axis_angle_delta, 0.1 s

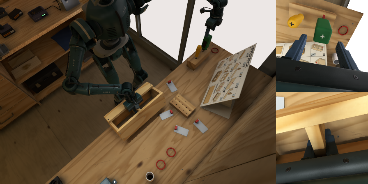R 534 -250 95, 33 -2 -94, -2 -100 2, 15. L 516 434 264, 0 0 -100, -4 100 0, 64. Base. Camera 918 -489 1147, -40 28 -87, 68 73 -8

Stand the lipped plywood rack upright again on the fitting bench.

right position: -0.3 0.0 1.3; rotation: 0.00 -1.00 0.00 8.5; gripper: 0.0
left position: -0.1 0.0 0.0; rotation: -0.10 -0.99 0.11 0.2
base: 0.0 0.0 0.0
